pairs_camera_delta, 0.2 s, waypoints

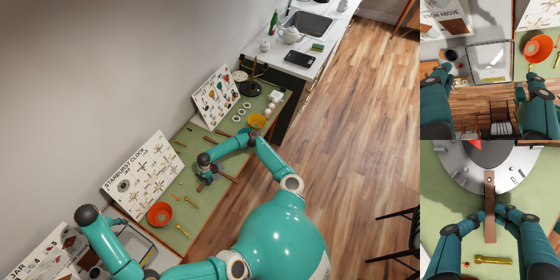R -32 243 1422, 0 61 79, 87 40 -30, 13, tips 0 -16 145, 12 15 146, -12 15 147. L -402 386 970, 0 60 80, 68 -59 44, 126, tips 0 75 145, 12 -74 147, -12 -74 147. Base. Camera 1298, 0 -60 -80

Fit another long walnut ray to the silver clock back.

R: position x=+0 y=-1 z=-2 rotation rx=+0.0 ry=+0.4 rz=+0.6 grip=+2 thumb thumb_x=+0 thumb_y=-2 thumb_z=+0 index index_x=+0 index_y=+2 index_z=+0 middle middle_x=+0 middle_y=+2 middle_z=+0 | L: position x=+1 y=+0 z=+0 | base forward=+0 left=+0 turn_left=+0.0
